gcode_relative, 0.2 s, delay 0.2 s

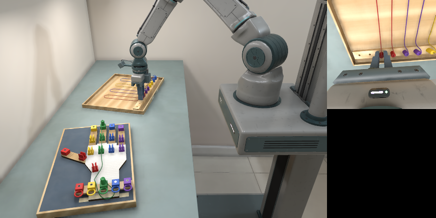R 498 -232 34, 0 -1 -100, -23 -97 1, 12. Base. Camera 389 839 569, 1 -87 -49, -100 0 -1

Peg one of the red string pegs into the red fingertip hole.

G91 G1 X0.0 Y-0.2 Z7.9 A0.0 B0.0 C0.0 S0.0
